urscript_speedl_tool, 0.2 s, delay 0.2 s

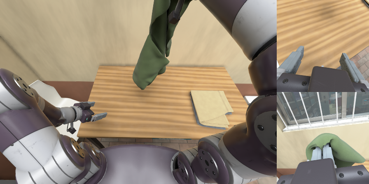R 99 86 518, -12 19 97, 99 0 12, 7. L -220 582 320, 46 70 54, 76 1 -65, 94. Base. Camera 1602, 0 80 60, 100 0 0

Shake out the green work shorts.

speedl(in_tool([-0.009, -0.049, 0.000, 0.21, -0.07, -0.04]), a=5) # right
rq_move(240) # right
speedl(in_tool([0.000, 0.000, 0.000, 0.00, 0.00, 0.00]), a=5) # left
rq_move(0) # left
set_base([0.000, 0.000, 0.00])
